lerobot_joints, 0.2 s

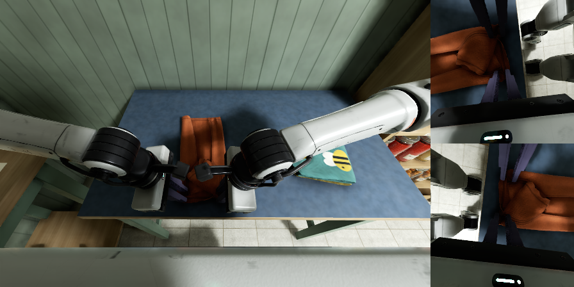R joints 88 27 -105 131 -111 68 18, 297 -17 17, 9 23 -97, 100 -1 9, 17. L joints 92 44 -111 138 -110 63 7, 299 93 17, 8 -23 -97, -100 1 -9, 17. Torso joints 320. Base. Head 0 54. Camera 142 0 479, 58 0 -81, 0 -100 0
{"right_j1.pos": 87.6, "right_j2.pos": 26.8, "right_j3.pos": -105.0, "right_j4.pos": 131.0, "right_j5.pos": -111.3, "right_j6.pos": 68.3, "right_j7.pos": 17.9, "right_grip.pos": 13, "left_j1.pos": 92.5, "left_j2.pos": 43.8, "left_j3.pos": -111.5, "left_j4.pos": 137.9, "left_j5.pos": -110.3, "left_j6.pos": 62.9, "left_j7.pos": 6.9, "left_grip.pos": 13, "t1.pos": 319.9, "forward.pos": 0.0, "left.pos": 0.0, "turn_left.pos": 0.0, "pan.pos": -0.1, "tilt.pos": 54.4}

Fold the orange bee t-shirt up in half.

{"right_j1.pos": 87.5, "right_j2.pos": 26.9, "right_j3.pos": -105.0, "right_j4.pos": 130.0, "right_j5.pos": -110.5, "right_j6.pos": 67.9, "right_j7.pos": 16.7, "right_grip.pos": 8, "left_j1.pos": 92.2, "left_j2.pos": 44.0, "left_j3.pos": -111.7, "left_j4.pos": 137.4, "left_j5.pos": -110.8, "left_j6.pos": 62.7, "left_j7.pos": 6.5, "left_grip.pos": 8, "t1.pos": 319.5, "forward.pos": 0.0, "left.pos": 0.0, "turn_left.pos": 0.0, "pan.pos": -0.1, "tilt.pos": 54.4}
